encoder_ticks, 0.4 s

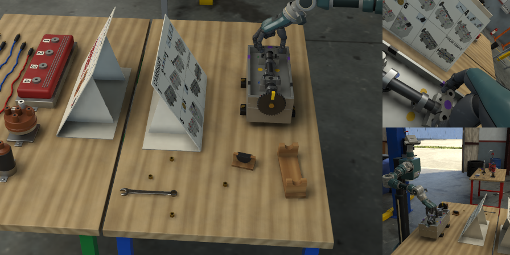R joints 35 83 -39 74 92 -48 -12, 522 -577 168, 1 -1 -100, 100 -3 1, 55, tips 16 11 125, 23 76 126, 6 85 125, -10 43 56, -22 42 51. Torso joints 752. Base. Camera 677 1234 1308, 5 -77 -64, -100 -7 0
2447,2987,1609,2892,3095,1499,1907,55,16,11,125,23,76,126,6,85,125,-10,43,56,-22,42,51,752,0,0,2048

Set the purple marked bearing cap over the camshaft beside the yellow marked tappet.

2428,2977,1602,2883,3099,1525,1898,40,16,26,123,22,73,125,7,73,123,-10,43,56,-21,42,51,752,0,0,2048
